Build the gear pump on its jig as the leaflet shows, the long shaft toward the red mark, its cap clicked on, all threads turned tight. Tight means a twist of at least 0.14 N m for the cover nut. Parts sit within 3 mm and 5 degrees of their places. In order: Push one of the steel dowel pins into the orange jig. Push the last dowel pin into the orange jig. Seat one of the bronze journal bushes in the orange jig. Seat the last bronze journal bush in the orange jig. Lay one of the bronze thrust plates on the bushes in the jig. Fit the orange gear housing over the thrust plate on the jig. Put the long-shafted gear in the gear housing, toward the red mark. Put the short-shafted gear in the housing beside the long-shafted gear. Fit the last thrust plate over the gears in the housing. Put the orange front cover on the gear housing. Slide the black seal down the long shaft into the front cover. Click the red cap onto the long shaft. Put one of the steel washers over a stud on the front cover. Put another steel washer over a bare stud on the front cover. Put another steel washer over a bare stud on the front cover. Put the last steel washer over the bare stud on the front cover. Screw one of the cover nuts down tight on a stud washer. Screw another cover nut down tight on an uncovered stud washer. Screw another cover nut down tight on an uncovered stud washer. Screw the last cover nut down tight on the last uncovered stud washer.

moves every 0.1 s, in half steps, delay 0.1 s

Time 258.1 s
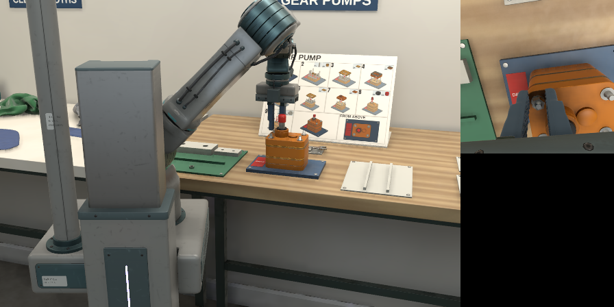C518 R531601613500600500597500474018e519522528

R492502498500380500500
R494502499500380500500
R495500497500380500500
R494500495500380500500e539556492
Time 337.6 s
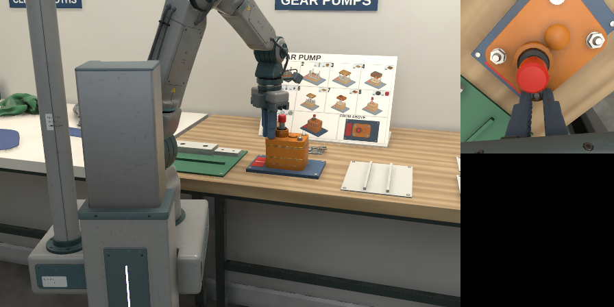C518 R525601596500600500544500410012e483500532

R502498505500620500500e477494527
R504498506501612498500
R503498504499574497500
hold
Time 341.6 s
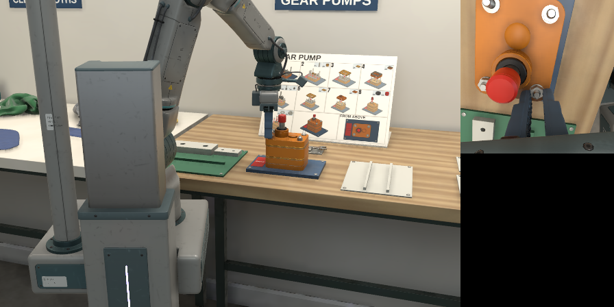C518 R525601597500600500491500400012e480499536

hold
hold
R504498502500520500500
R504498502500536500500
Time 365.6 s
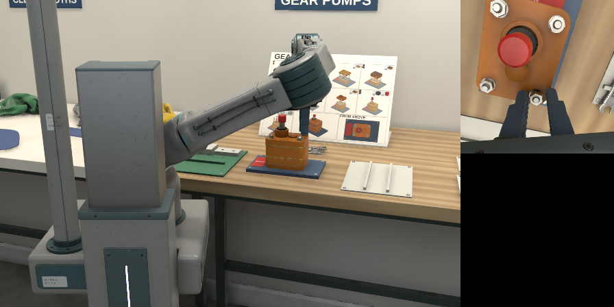C518 R550600604500600499507501600013e536547518

R499498502500624500500
R499498502500624500500
R499498502501626498500
R499498502501626498500e467452513
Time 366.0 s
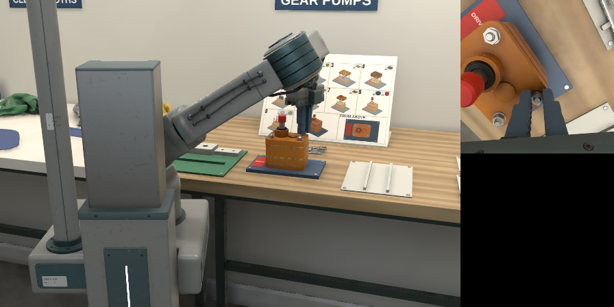C518 R550600605500600500580500559012e531537519

R499498502501626498500
R499498502500624500500
R499498502500624500500
R499498502503624499500
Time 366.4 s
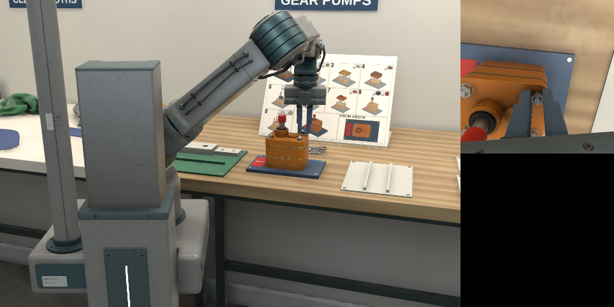C518 R550601605501600499597499476012e523527522

R499498502501626498500
R499498502501626498500
R499498502502624501500
R499498502503624499500
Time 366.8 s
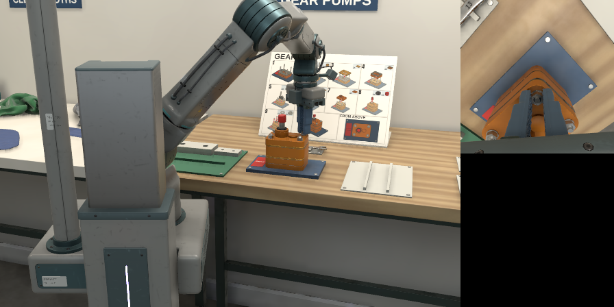C518 R550601604501600499544499410012e515518527

R499498502503624499500
R499498502501626498500
R498498504500626500500
R498496504503624499500
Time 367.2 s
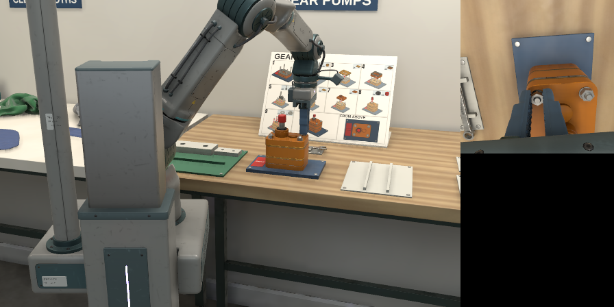C518 R550601604501600499460500408012e508512533

R500496504503624499500e482488516
R500496504503624499500
R500496504503624499500
R500496504501624498500
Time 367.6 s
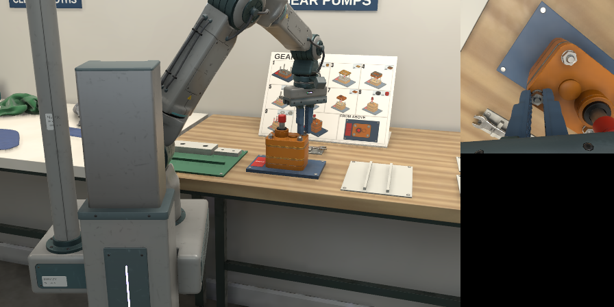C518 R550601604500600499404500472012e503509537

R500496504501618498500
R500496504501578498500
hold
hold
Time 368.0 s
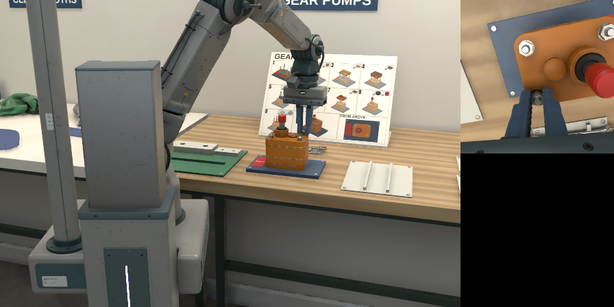C518 R550601604500600499411501546012e499507542

hold
R500500500500500500500
hold
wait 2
R501498503501450498510
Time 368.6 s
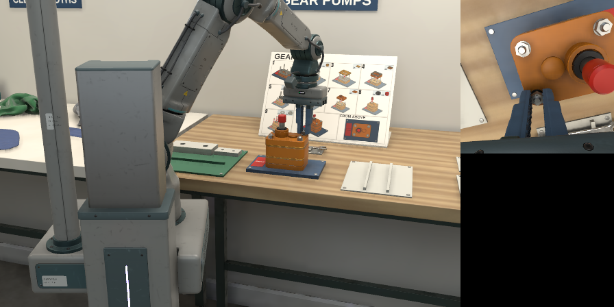C518 R550601604500600499412501548012e499507542

R500498504500400500508
R499498502500374500500
R500500500499374502500e525514474
R500500500499376502500
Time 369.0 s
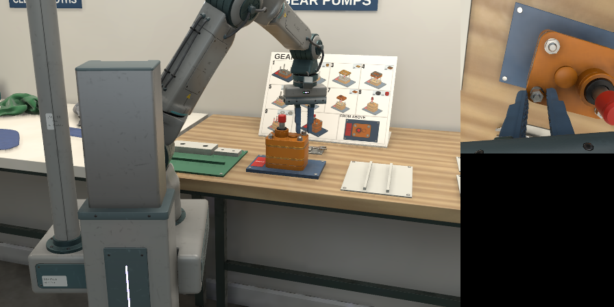C518 R550601605501600500401501485020e502509538

R500500500500376500500
R501500498500376500500
R499500497498374499500
R499500502497374501500
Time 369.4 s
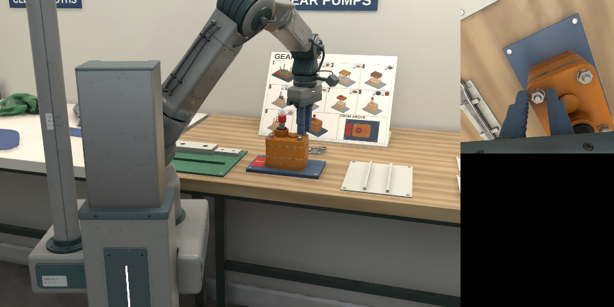C518 R550600605501600500447500415020e508512532

R500502500497376501500
R502500501499376502500
R500500500500376500500
R500500500500374500500
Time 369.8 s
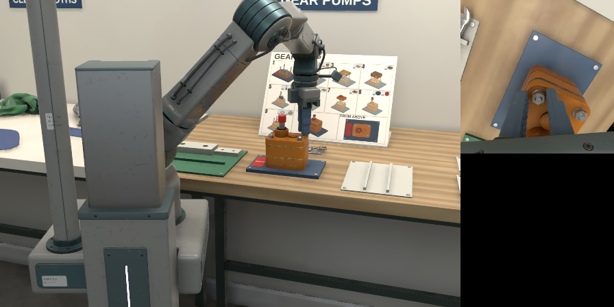C518 R550600605500600500532500405020e516519526

R498502499497374501500
R500502500497376501500
R500500500499376502500
R500500500500376500500
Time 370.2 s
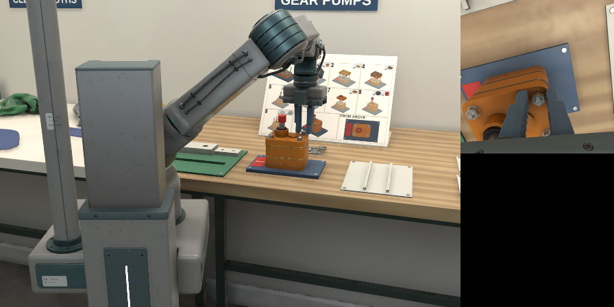C518 R550601605501600499593499463020e524528522

R500500500500374500500e535552486
R497502501498374499500
R498500499497376501500
R498500499497376501500e529550494
